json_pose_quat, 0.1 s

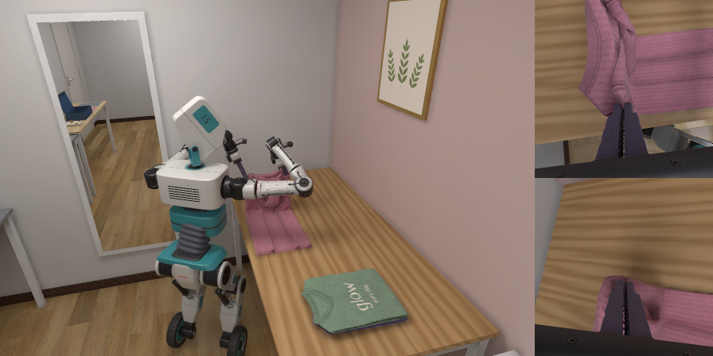R 419 -376 238, 51 -13 -85, -79 -46 -40, 3. L 308 -170 238, 13 -34 -93, -86 -51 7, 3. Base. Camera -1308 -825 1050, 86 28 -43, 30 -95 -3
{"right": {"position": [0.419, -0.376, 0.238], "rotation": [0.084, -0.815, 0.511, -0.261], "gripper": 0.003}, "left": {"position": [0.308, -0.170, 0.238], "rotation": [0.121, 0.856, -0.482, 0.143], "gripper": 0.003}, "base": [0.000, 0.000, 0.000]}

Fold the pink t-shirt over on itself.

{"right": {"position": [0.404, -0.385, 0.243], "rotation": [0.089, -0.809, 0.512, -0.275], "gripper": 0.001}, "left": {"position": [0.292, -0.179, 0.243], "rotation": [0.126, 0.854, -0.482, 0.150], "gripper": 0.002}}
